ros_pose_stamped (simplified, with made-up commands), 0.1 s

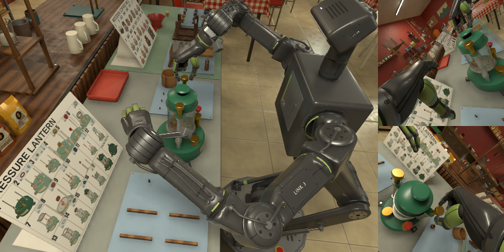R 468 -75 276, 0 -2 -100, 99 17 0, 18, tips 12 24 124, 17 69 126, 7 45 70, -10 42 63, -21 40 57. L 563 188 244, 13 -35 -93, -36 85 -37, 96, tips 15 24 116, 21 -118 117, 4 -118 118, -12 -119 114, -28 -114 95. Base. Camera 411 702 808, 3 -71 -71, -99 -9 5
right_pose: {position: {x: 0.4676, y: -0.0748, z: 0.2758}, orientation: {x: 0.643, y: 0.766, z: -0.007, w: 0.005}}
right_gripper: {position: 0.0183}
right_thumb: {thumb_x: 0.0124, thumb_y: 0.0236, thumb_z: 0.1242}
right_index: {index_x: 0.0171, index_y: 0.0691, index_z: 0.1257}
right_middle: {middle_x: 0.0067, middle_y: 0.0447, middle_z: 0.0698}
right_ring: {ring_x: -0.0100, ring_y: 0.0418, ring_z: 0.0626}
right_little: {little_x: -0.0211, little_y: 0.0403, little_z: 0.0567}
left_pose: {position: {x: 0.5635, y: 0.1880, z: 0.2440}, orientation: {x: -0.193, y: 0.962, z: -0.189, w: 0.029}}
left_gripper: {position: 0.0960}
left_thumb: {thumb_x: 0.0155, thumb_y: 0.0240, thumb_z: 0.1162}
left_index: {index_x: 0.0207, index_y: -0.1180, index_z: 0.1170}
left_middle: {middle_x: 0.0044, middle_y: -0.1181, middle_z: 0.1180}
left_ring: {ring_x: -0.0122, ring_y: -0.1190, ring_z: 0.1141}
left_little: {little_x: -0.0276, little_y: -0.1143, little_z: 0.0948}
base: {forward: 0.0000, left: 0.0000, turn_left: 0.000}

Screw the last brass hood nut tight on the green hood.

right_pose: {position: {x: 0.4676, y: -0.0743, z: 0.2758}, orientation: {x: 0.643, y: 0.766, z: -0.007, w: 0.005}}
right_gripper: {position: 0.0102}
right_thumb: {thumb_x: -0.0019, thumb_y: 0.0302, thumb_z: 0.1243}
right_index: {index_x: 0.0309, index_y: 0.0630, index_z: 0.1257}
right_middle: {middle_x: 0.0066, middle_y: 0.0447, middle_z: 0.0694}
right_ring: {ring_x: -0.0100, ring_y: 0.0418, ring_z: 0.0622}
right_little: {little_x: -0.0207, little_y: 0.0404, little_z: 0.0567}
left_pose: {position: {x: 0.5635, y: 0.1881, z: 0.2440}, orientation: {x: -0.193, y: 0.962, z: -0.188, w: 0.029}}
left_thumb: {thumb_x: 0.0155, thumb_y: 0.0242, thumb_z: 0.1161}
left_index: {index_x: 0.0206, index_y: -0.1180, index_z: 0.1164}
left_middle: {middle_x: 0.0044, middle_y: -0.1183, middle_z: 0.1180}
left_ring: {ring_x: -0.0122, ring_y: -0.1192, ring_z: 0.1141}
left_little: {little_x: -0.0279, little_y: -0.1157, little_z: 0.0935}
base: {forward: 0.0000, left: 0.0001, turn_left: 0.001}
